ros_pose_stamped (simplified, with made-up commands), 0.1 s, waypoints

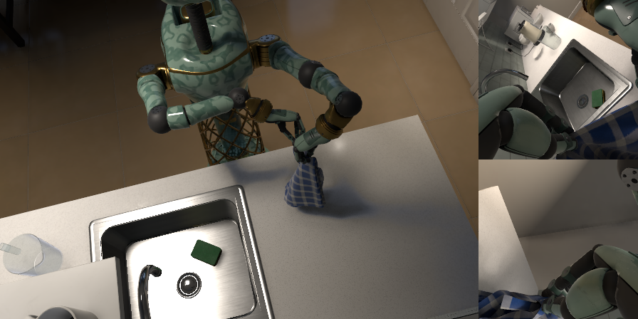R 379 188 1165, 57 19 -80, 6 96 28, 0, tips 11 32 105, 18 41 105, 4 43 106. L 468 189 1229, 14 2 -99, -11 99 0, 0, tips 15 -33 105, 19 -44 106, 4 -38 104. Camera 874 36 2182, -42 -1 -91, 21 97 -11
right_pose: {position: {x: 0.3787, y: 0.1881, z: 1.1646}, orientation: {x: 0.072, y: 0.945, z: 0.124, w: 0.293}}
right_gripper: {position: 0.0000}
right_thumb: {thumb_x: 0.0108, thumb_y: 0.0323, thumb_z: 0.1045}
right_index: {index_x: 0.0180, index_y: 0.0409, index_z: 0.1051}
right_middle: {middle_x: 0.0036, middle_y: 0.0429, middle_z: 0.1063}
left_pose: {position: {x: 0.4680, y: 0.1890, z: 1.2289}, orientation: {x: -0.053, y: 0.996, z: 0.004, w: 0.071}}
left_gripper: {position: 0.0000}
left_thumb: {thumb_x: 0.0150, thumb_y: -0.0329, thumb_z: 0.1052}
left_index: {index_x: 0.0185, index_y: -0.0438, index_z: 0.1060}
left_middle: {middle_x: 0.0036, middle_y: -0.0381, middle_z: 0.1039}

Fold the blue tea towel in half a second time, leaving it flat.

right_pose: {position: {x: 0.3784, y: 0.1888, z: 1.1643}, orientation: {x: 0.072, y: 0.945, z: 0.125, w: 0.293}}
right_thumb: {thumb_x: 0.0174, thumb_y: 0.0657, thumb_z: 0.0861}
right_index: {index_x: 0.0146, index_y: 0.0185, index_z: 0.0922}
right_middle: {middle_x: 0.0043, middle_y: 0.0296, middle_z: 0.0987}
left_pose: {position: {x: 0.4679, y: 0.1890, z: 1.2292}, orientation: {x: -0.053, y: 0.996, z: 0.003, w: 0.072}}
left_gripper: {position: 0.0005}
left_thumb: {thumb_x: 0.0174, thumb_y: -0.0676, thumb_z: 0.0855}
left_index: {index_x: 0.0153, index_y: -0.0198, index_z: 0.0928}
left_middle: {middle_x: 0.0044, middle_y: -0.0299, middle_z: 0.0986}
